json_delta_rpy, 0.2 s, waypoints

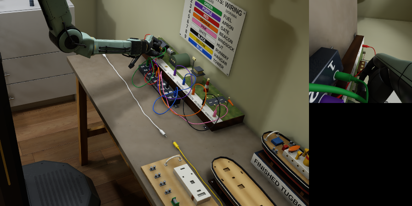R 698 183 68, 86 -11 -50, 18 98 9, 0, tips 20 44 128, 25 67 131, 8 54 76, -13 51 67. Base. Camera -91 -1141 916, 41 69 -60, 89 -44 10

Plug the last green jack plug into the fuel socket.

{"arm": {"position": {"x": -9.6, "y": 1.3, "z": -4.7}, "rotation": {"roll": 0.1, "pitch": 1.8, "yaw": 0.2}, "thumb": {"thumb_x": 4.1, "thumb_y": 18.1, "thumb_z": -9.1}, "index": {"index_x": 4.1, "index_y": -17.1, "index_z": -10.7}, "middle": {"middle_x": 0.0, "middle_y": -0.8, "middle_z": 0.7}, "ring": {"ring_x": 0.0, "ring_y": -0.8, "ring_z": 0.5}}, "base": {"forward": -0.1, "left": 0.0, "turn_left": 0.0}}
